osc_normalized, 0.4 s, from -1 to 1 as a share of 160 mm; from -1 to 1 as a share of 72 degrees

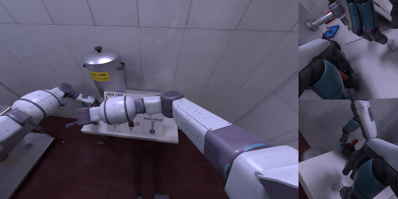R 575 332 71, 3 3 -100, 96 27 3, 28, tips 21 34 153, 34 82 155, 9 82 154. L 712 394 37, 0 0 -100, -11 99 0, 32, tips 21 -32 153, 34 -84 154, 9 -84 154. Base. Camera 140 -10 721, 67 -8 -74, -12 -99 0

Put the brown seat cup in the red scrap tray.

[0.003, 0.000, 0.031, 0.000, 0.000, 0.000, 0.53, 0.000, 0.000, 0.000, 0.000, 0.000, 0.000, 0.000, 0.000, 0.000, 0.000, 0.000, 0.000, 0.000, 0.000, 0.000, 0.71, 0.000, 0.000, 0.000, 0.000, 0.000, 0.000, 0.000, 0.000, 0.000, 0.000, 0.000, 0.000]
